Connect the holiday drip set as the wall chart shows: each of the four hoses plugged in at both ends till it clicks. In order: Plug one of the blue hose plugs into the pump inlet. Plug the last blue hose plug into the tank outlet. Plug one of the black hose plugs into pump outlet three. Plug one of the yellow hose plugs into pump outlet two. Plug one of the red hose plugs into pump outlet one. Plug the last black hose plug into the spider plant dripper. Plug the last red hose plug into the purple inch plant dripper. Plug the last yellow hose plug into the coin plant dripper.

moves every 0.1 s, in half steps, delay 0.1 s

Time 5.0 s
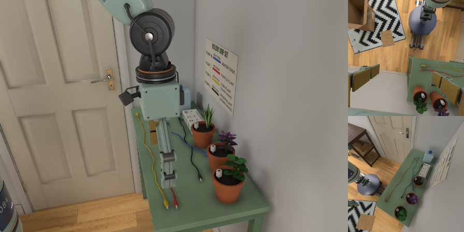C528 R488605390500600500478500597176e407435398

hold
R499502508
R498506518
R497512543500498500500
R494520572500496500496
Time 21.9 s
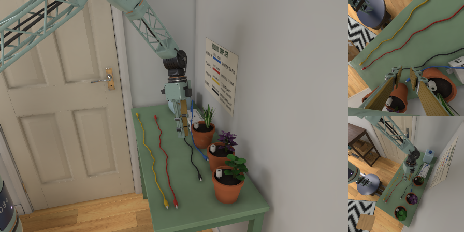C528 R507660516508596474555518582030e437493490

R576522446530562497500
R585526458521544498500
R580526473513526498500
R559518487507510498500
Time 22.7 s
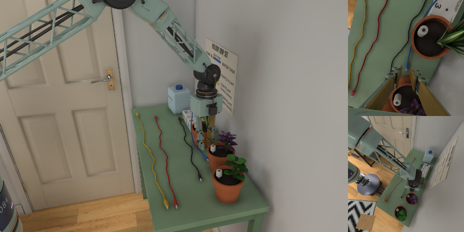C528 R532668504502600495589501545030e454501470

hold
R499518504
R499536508500498500500
R498554512500496500500
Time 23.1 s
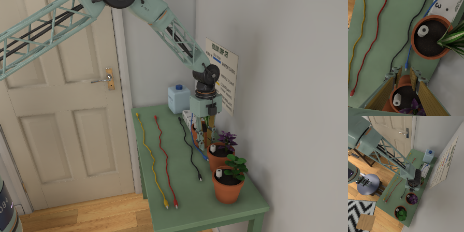C528 R532668504502600495589500546030e455501470

R499558510501496498500
R498554506
R499538502
R500522500
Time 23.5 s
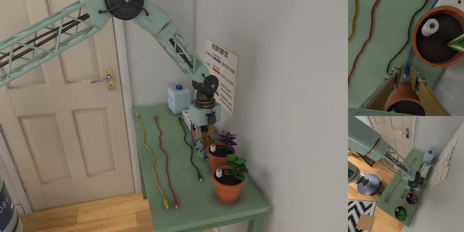C528 R531682506502600495588500548030e458511473

R500512500
R500508500
R500504500
R500506500
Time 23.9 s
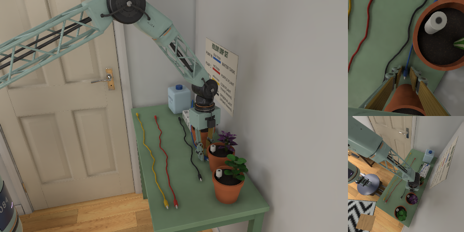C528 R531684506503600495588500548030e459512473

hold
hold
R500506500498500499490
R500506500498500499490
R500506500500500500490
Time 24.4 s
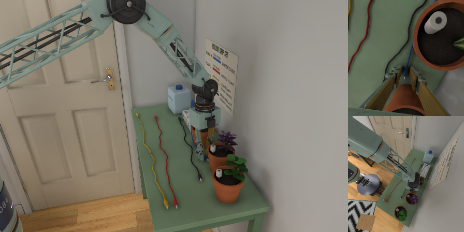C528 R531684506503600495588500548030e459512474

hold
R498504499500500500480
hold
hold
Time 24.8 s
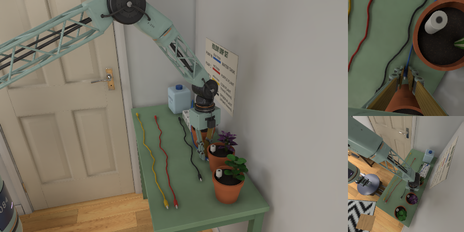C528 R531684506503600495588500548014e459513473

hold
hold
hold
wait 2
R496494501
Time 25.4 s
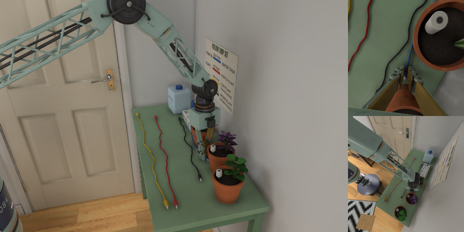C528 R531684506503600495588500548013e459513474

R491482501
R480458504
R466434508500498500500
R448416517497494501500
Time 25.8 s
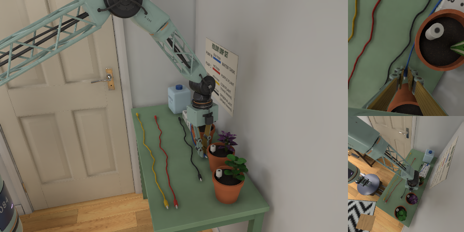C528 R528678506503600496588499548013e456508473

R439408527493486502500
R435412540486470504500
R434418548479452506500
R441430555473438506500
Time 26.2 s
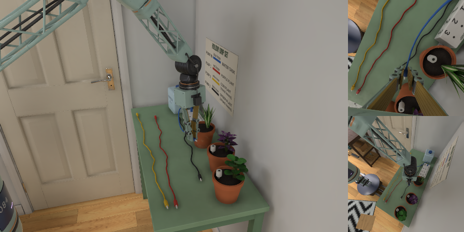C528 R515659513506599491578501562013e444490477

R448442557469428505500
R456456559467424506500
R464462562465424506500
R467468563463424503500
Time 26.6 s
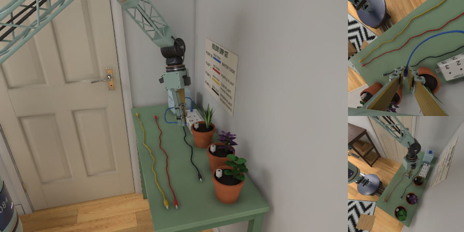C528 R504647526511596474534521592013e430485490

R469472566463424503500
R470474568461424502500
R472478569461426502500
R475480572460426502500
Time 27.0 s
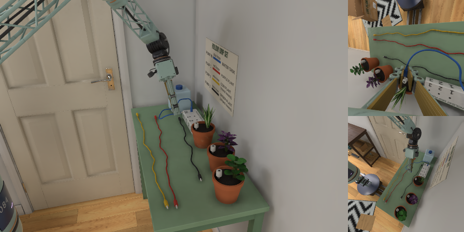C528 R497640540527588460480546587013e418487506

R477482572458428501500
R479484573456430501500
R481486574456432499500
R483488574456434499500
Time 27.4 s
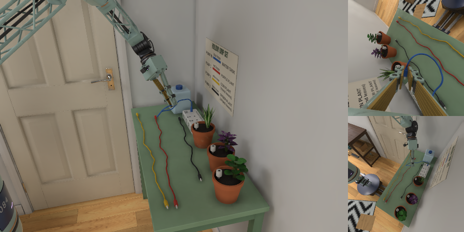C528 R493636556548575455441566546013e405493520

R483488574455434496500
R485490575454436494500
R486492575452438493500
R488492576452440491500
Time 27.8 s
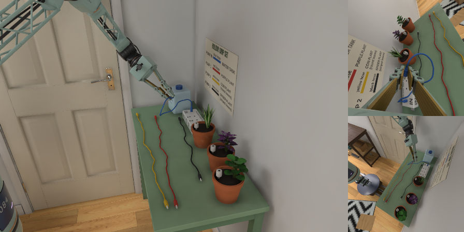C528 R489634572570559460432573490013e393499531

R491494575453440489500
R493494573452442487500
R495496574452444485500
R499496577453446483500
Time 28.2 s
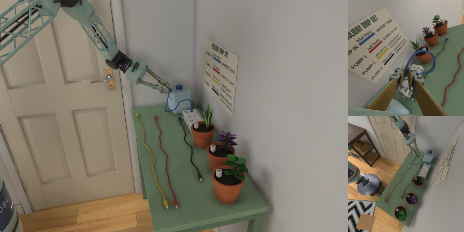C528 R488632589587542475453562438013e384505539

R499496575454446481500
R505498575454448479500
R509500576455450475500
R514500582456452473500
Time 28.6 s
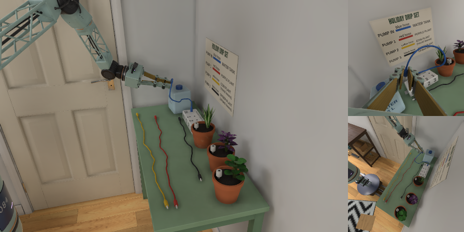C528 R488631606597525499489537408013e381512544

R521502586460454473500
R531506594466460475500
R537512594473466479500
R538518579484476484500
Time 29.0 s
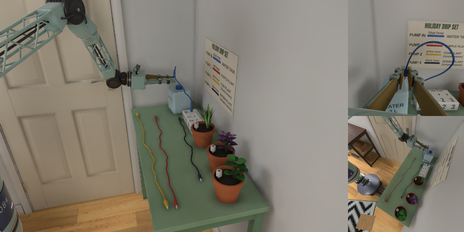C528 R493632626597510522521507402013e385523547

R534520557492484491500
R523518534
R515512513
R508506502500496500500
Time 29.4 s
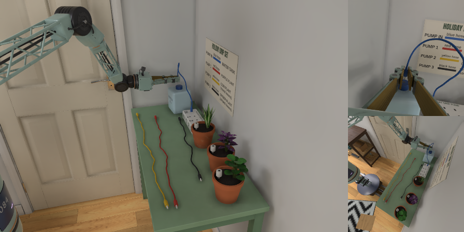C528 R499636637595506529529500404013e390536549

hold
hold
hold
R502508501
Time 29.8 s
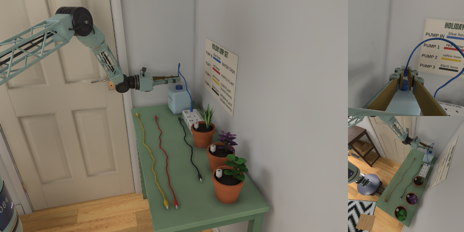C528 R500636637595506531531499405013e390535549

R502516501
R502516501
R500514500503500499500
R500514500
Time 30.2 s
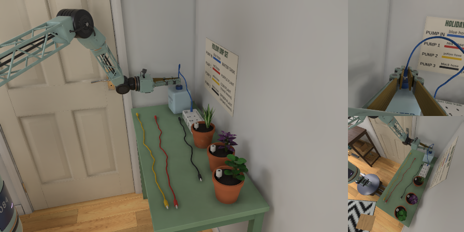C528 R500639637595506530530500405013e391539549

R500514500
R500510500
hold
hold
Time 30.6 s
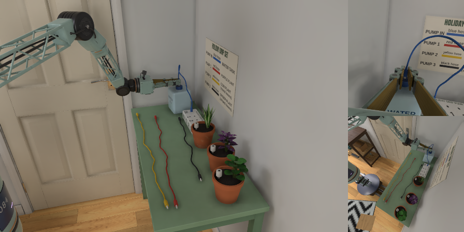C528 R500640637595505530530501405013e391540550

R500514500
R500520500
R502526501497500503500
R502526501
R502528501
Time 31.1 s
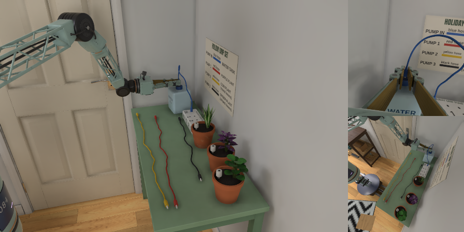C528 R500641637595504530530500405013e391542550

R502528501498498506500
R502528501
hold
hold
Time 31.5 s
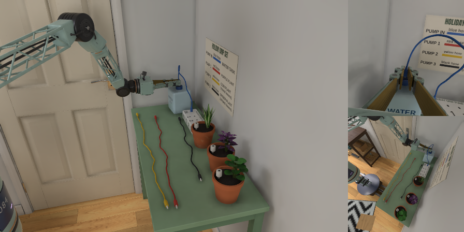C528 R500641637595505530530500405013e391542550

R502532501
R502534501
R502536501
R502536501498500508500
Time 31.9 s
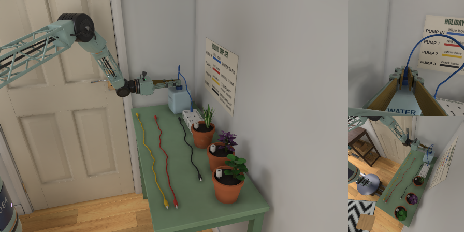C528 R500642637595504530530500405013e391542550

hold
hold
R502538501
R502542501
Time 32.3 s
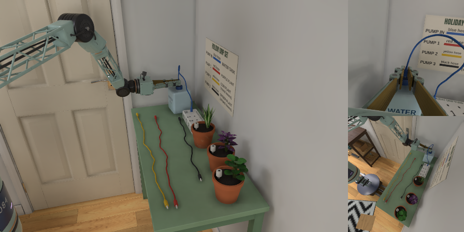C528 R500642637595504530530501405013e391543550

hold
hold
hold
hold
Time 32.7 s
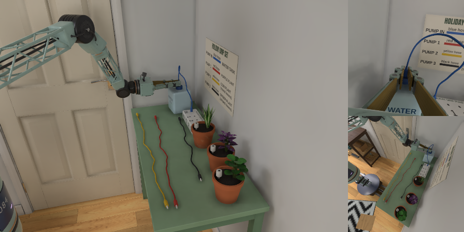C528 R500643637595504530530500405013e391543550

hold
hold
R502520501
R501508498499498504500
R501502498
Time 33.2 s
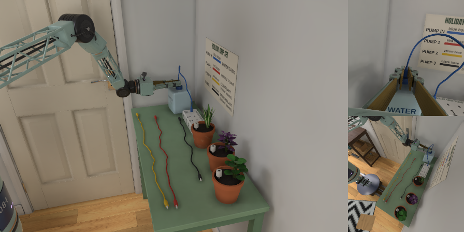C528 R500643637595504530530500405013e391542550

R500498500
R500496500
hold
R500496500500500500500
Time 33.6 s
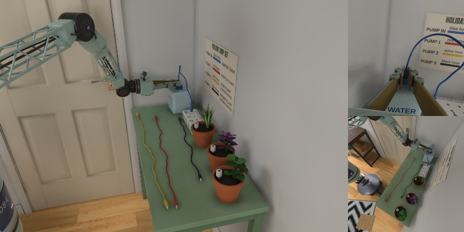C528 R500643637595506531531500405013e391541550

hold
R500496500500500500517
hold
hold
hold
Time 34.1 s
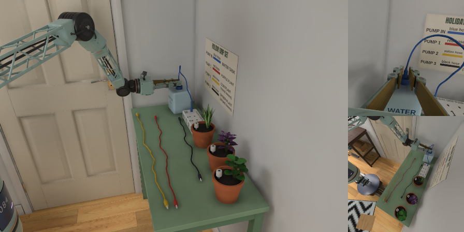C528 R500642637595506531531500405030e391541550

hold
hold
R490502497
R475498492
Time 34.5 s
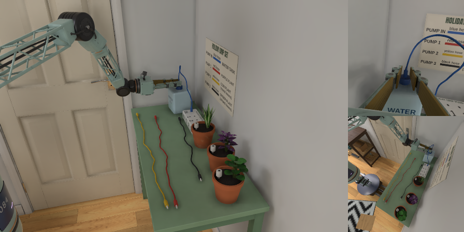C528 R499642637595506531531500405030e391540550

R450492484
R429488473500502500500
R410480465503506505500
R403468461506512513500
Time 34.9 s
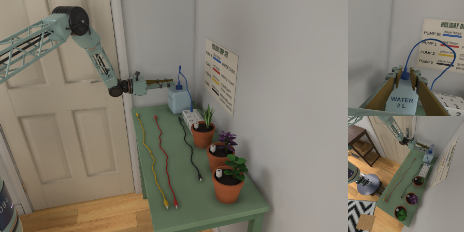C528 R484639632595507531531502405030e383531551

R419462457512522523500
R443464455519532533500
R474476456524538543500
R499486458525540548500
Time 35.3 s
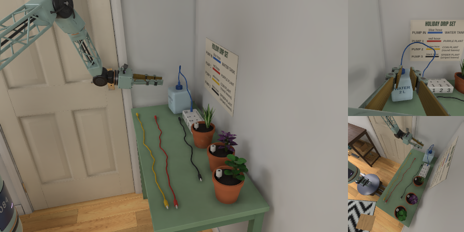C528 R472632623596521519515517403030e372517549

R524506466526540550500
R537520470526540550500
R543526476526538550500
R542528480527536548500
